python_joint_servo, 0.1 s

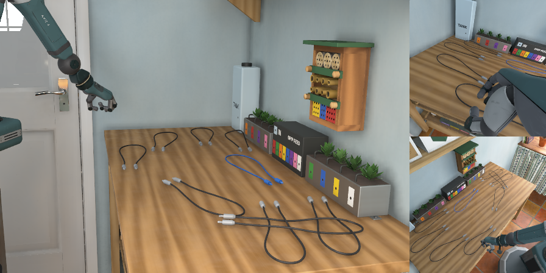R joints 34 8 139 -7 45, 452 -225 158, 39 24 -89, 36 -93 -10, 11, tips 18 28 106, 18 66 108, 6 43 74. Torso joints 649. Base. Camera -1217 -972 479, 95 20 -22, 21 -98 2
arm.servo_j([0.600, 0.143, 2.418, -0.116, 0.783])
arm.gripper.move(0.011)
arm.move_thumb(0.018, 0.028, 0.106)
arm.move_index(0.018, 0.066, 0.108)
arm.move_middle(0.006, 0.043, 0.074)
torso.move(0.649)
base.move(0.000, 0.000, 0.000)

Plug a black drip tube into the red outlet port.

arm.servo_j([0.602, 0.144, 2.414, -0.113, 0.782])
arm.move_thumb(0.017, 0.028, 0.106)
arm.move_index(0.017, 0.065, 0.108)
base.move(0.058, -0.003, -0.113)
